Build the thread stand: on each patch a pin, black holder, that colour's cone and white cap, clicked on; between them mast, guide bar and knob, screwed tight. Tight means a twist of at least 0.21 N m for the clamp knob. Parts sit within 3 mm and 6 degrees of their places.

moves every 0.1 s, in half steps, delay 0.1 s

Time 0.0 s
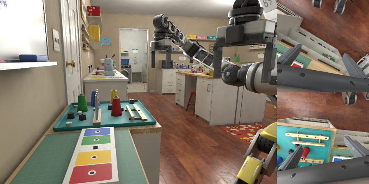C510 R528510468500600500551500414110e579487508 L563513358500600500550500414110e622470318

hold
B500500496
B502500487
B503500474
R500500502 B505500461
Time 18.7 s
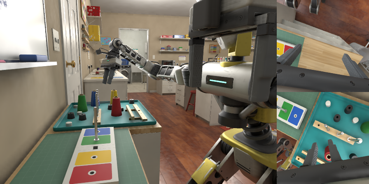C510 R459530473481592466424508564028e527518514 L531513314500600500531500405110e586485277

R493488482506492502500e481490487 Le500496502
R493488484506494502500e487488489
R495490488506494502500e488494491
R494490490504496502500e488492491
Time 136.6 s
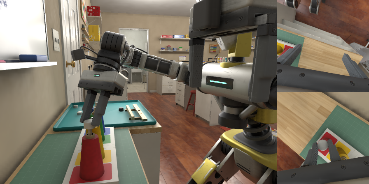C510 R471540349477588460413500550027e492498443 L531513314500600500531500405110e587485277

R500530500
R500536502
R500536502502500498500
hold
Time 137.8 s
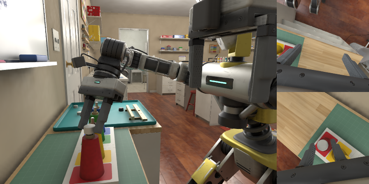C510 R471543349476588459413500550042e492499443 L531513314500600500531500405110e587485277

R500494502
R496472510
R491450524500502500500
R477454555500506498500
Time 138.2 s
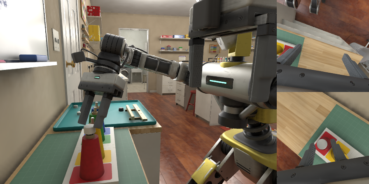C510 R471538350476588460413499550042e492498444 L531513314500600500531500405110e587485277

R466474586502510498500
R459490602502512498500
R459496604502512498500
R459500604502512498500
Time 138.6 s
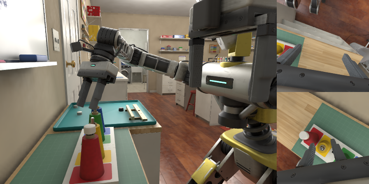C510 R463533369474589462417500556042e493496457 L531513314500600500531500405110e587485277

R459500602502512498500e516506573
R459502602504512498500e521506571
R459504604504510498500e523510567
R459510604502510498500
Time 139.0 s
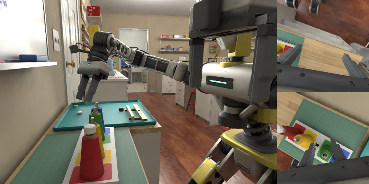C510 R454533392472590466423500563042e496498474 L531513314500600500531500405110e587485277

R459516602502512498500
R461524600502512498500
R461530600502512498500
R461536598502510498500
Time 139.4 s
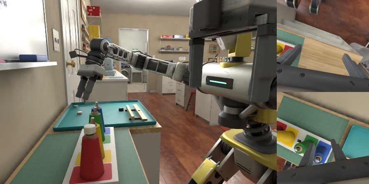C510 R446537414471591469428500570042e502503487 L531513314500600500531500405110e587485277

R461538596504510498500
R461540596504512498500
R461540596502512498500e521514529
R463540596502510498500e523510527
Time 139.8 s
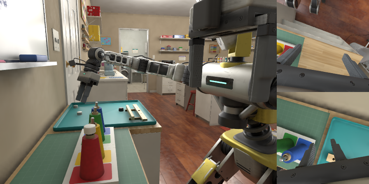C510 R437546435470592474434500575042e507508496 L531513314500600500531500405110e587485277

R463538596502510498500
R461540596502510498500
R461540596502512498500
R463540596502512498500
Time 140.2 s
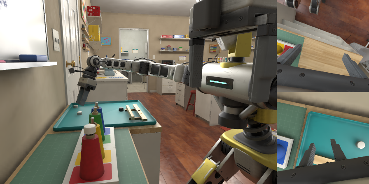C510 R429554457470592477440500580042e510511500 L531513314500600500531500405110e587485277

R463540596502510500500
R463540596502510500500
R463540592502510498500
R473536571502508498500
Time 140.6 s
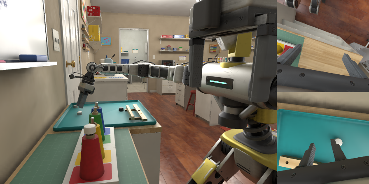C510 R421563478469593480447500585042e510514500 L531513314500600500531500405110e587485277

R482532545502506500500
R491518522
hold
R500500500
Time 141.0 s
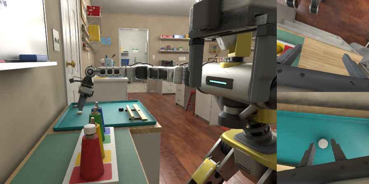C510 R418569486469593482450500586042e507517497 L531513314500600500531500405110e587485277

hold
R500504500
R500514498
R500524496
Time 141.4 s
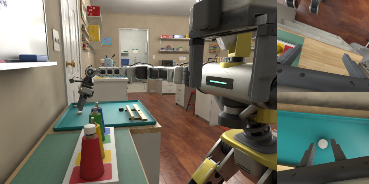C510 R417569486469593482450500586042e507517497 L531513314500600500531500405110e587485277

R500526498
R500522500
R500514500
R500506500
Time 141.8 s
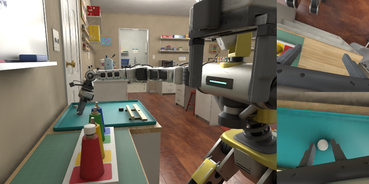C510 R418575486469593482450500586042e507519497 L531513314500600500531500405110e587485277

hold
R500500500500500500460
R500500500500500500460
R500500500500500500463
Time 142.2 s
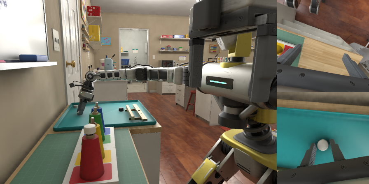C510 R418575486469593482450500586027e507519497 L531513314500600500531500405110e587485277

hold
R502498496
R509482480
R516466461500498500500
R525458437500496500500
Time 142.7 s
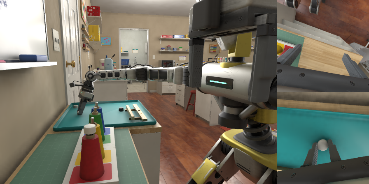C510 R418573484469593482450500586027e508518498 L531513314500600500531500405110e587485277

R534456420500494498500e513478513
R538456414498492498500e508480508
R538456412498492500500e504484504
R536456414500494500500e500482498
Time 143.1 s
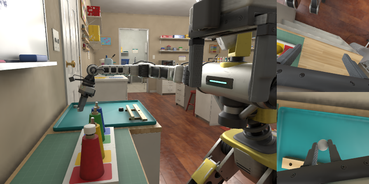C510 R425564468470593481446500584027e510514501 L531513314500600500530500405110e587485277

R536456412500494500500
R536456412500492500500
R536456414498492498500
R536456412498492498500
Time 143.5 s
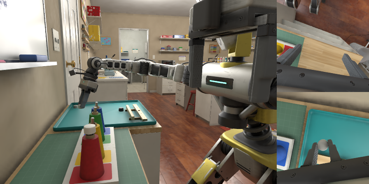C510 R433554449470593480442499581027e510511500 L531513314500600500531500405110e587485277

R536456412500494500500
R536454414500494500500
R538456412500492500500e480470465
R538460410500492500500
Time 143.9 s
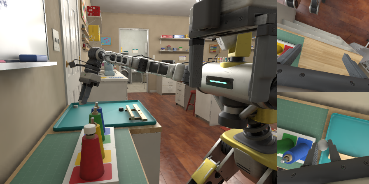C510 R441544430472593478438500578027e505507494 L531513314500600500531500405110e587485277

R538464410500494500500
R538472410498494498500
R539478406498492500500
R541488404500492500500
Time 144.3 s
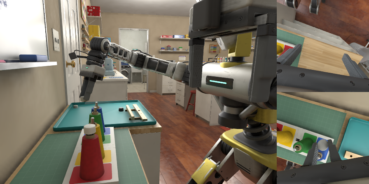C510 R450537410473593476434500575027e500501484 L531513314500600500531500405110e587485277

R541496404500492500500
R541502406500492500500e481482435
R541506406498492500500e485482433
R539506404498492500500
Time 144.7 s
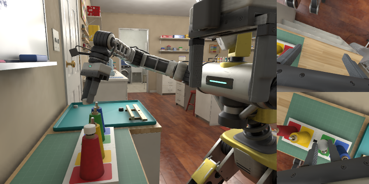C510 R459535389475594475430500571027e495497470 L531513314500600500530500405110e587485277

R536506410500494500500
R532508427500494500500
R523508449
R511506475
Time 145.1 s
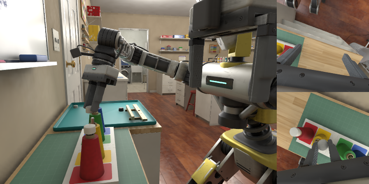C510 R467537370476594474426500567027e493495455 L531513314500600500531500405110e587485277

hold
hold
hold
R500510500
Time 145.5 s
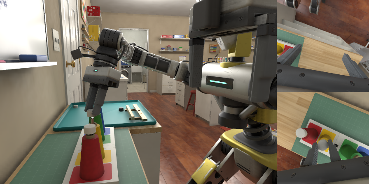C510 R468538367476593473426500567027e493495453 L531513314500600500530500405110e587485277

R500520500
R500528502
R500530502500500502500
R500530500
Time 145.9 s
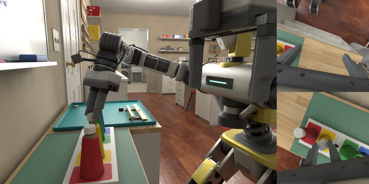C510 R468541367476593473426500567027e492497453 L531513314500600500531500405110e587485277

R500534500
R500536502
R500536502
R500536502
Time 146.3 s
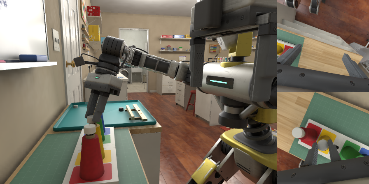C510 R468542367473592471426499567027e492498454 L531513314500600500531500405110e587485277

hold
R500532502
R500518502
R500504502504500494515
R500502502
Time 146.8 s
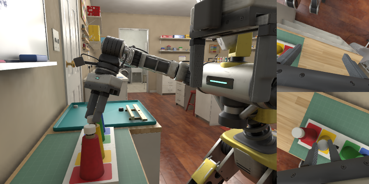C510 R468543367474592472426499567027e492498454 L531513314500600500531500405110e587485277

R500500500
hold
R500494502
R498472510502504500500
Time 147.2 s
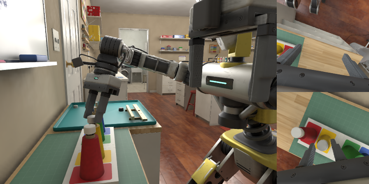C510 R468543367476593473426500567042e492498453 L531513314500600500531500405110e587485277

R495448524502510498500
R487452555502520498500
R478472587502532496500
R475490601502536496500
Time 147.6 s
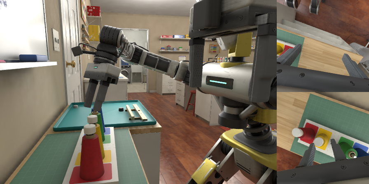C510 R467535373474594476431500573042e494494457 L531513314500600500531500405110e587485277

R475498603502536496500e517496569
R475502603504538494500e519498565
R475500603502538494500e521502561
R475502603502538494500
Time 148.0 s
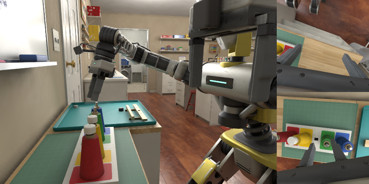C510 R461533396472595485454500589042e497493472 L531513314500600500530500405110e587485277

R475502603502538496500
R477506601502536496500
R477510601502536494500
R477520601502538494500
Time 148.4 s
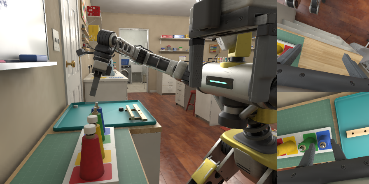C510 R456534418473596494481501598042e502496485 L531513314500600500531500405110e587485277

R477530601502538494500
R477538601500536494500
R477542601500536496500e528520541
R477542599500536496500
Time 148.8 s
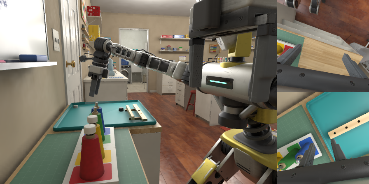C510 R451540440477597502509500600042e508501495 L531513314500600500531500405110e587485277

R477540599498536496500
R477542599498538496500
R479542599498538496500
R479542599498536496500
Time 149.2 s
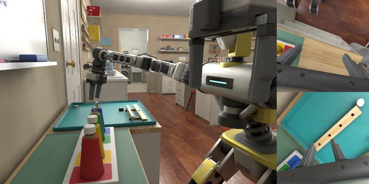C510 R446549462481598506536501593042e513506502 L531513314500600500531500405110e587485277

R479542599498536494500
R477542599498536496500
R477542597498536496500
R479540597498536496500
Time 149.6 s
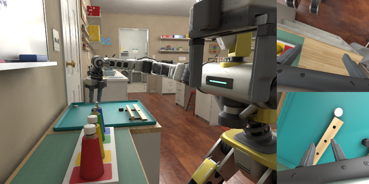C510 R441558484487599509561501580042e515510505 L531513314500600500531500405110e587485277

R480540591498536498500e488506491
R483538571498528500500e487502489
R488532547500518500500
R495518522
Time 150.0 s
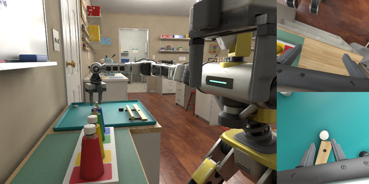C510 R437567503492599509579500562042e513512503 L531513314500600500531500405110e587485277

hold
R500500500500500500500
hold
hold
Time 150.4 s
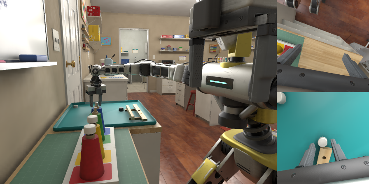C510 R436569506493599510581500559042e513512503 L531513314500600500531500405110e587485277

hold
hold
R500500498
hold
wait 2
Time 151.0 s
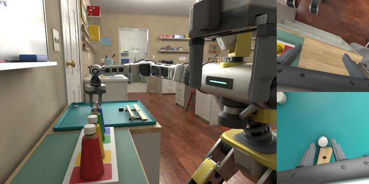C510 R436569506493599510581500559042e512512503 L531513314500600500531500405110e587485277

R500512498
R498526498
R498528500
R500522500
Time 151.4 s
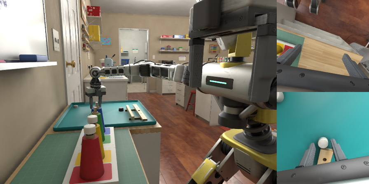C510 R436573505493599510581500559042e512513503 L531513314500600500531500405110e587485277

R500514500
R500506500
hold
R500500500500500500460
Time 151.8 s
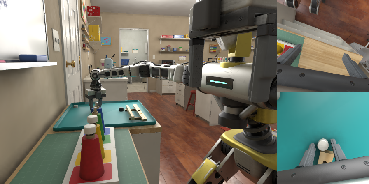C510 R436575505493599510581500559042e512514502 L531513314500600500531500405110e587485277

R500500500500500500460
R500500500500500500472
hold
R500496500
R500468498
